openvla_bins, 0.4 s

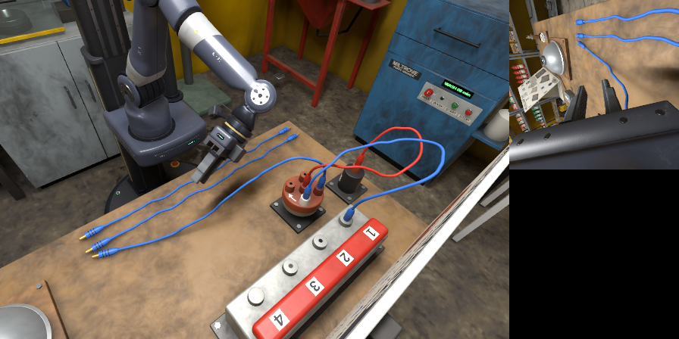R -124 18 665, -62 78 10, 23 5 97, 26. Base. Camera 661, 7 -66 -74

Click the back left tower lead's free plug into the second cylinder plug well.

78 155 115 169 85 138 61 128 128 128
